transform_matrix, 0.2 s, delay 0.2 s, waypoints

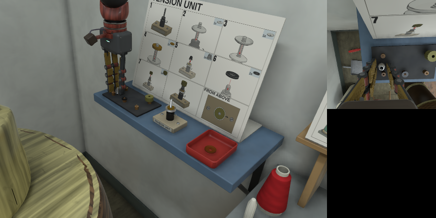R 561 213 27, 0 1 -100, -23 -97 -1, 26. Base. Camera -24 -294 409, 74 43 -51, 52 -85 5
matrix: 0.973 -0.229 0.002 0.561 -0.229 -0.973 0.006 0.213 0.001 -0.006 -1.000 0.027; gripper: 0.026
base: 0.000 0.000 0.000

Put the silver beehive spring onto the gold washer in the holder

matrix: 0.973 -0.230 0.003 0.561 -0.230 -0.973 0.005 0.213 0.002 -0.006 -1.000 0.026
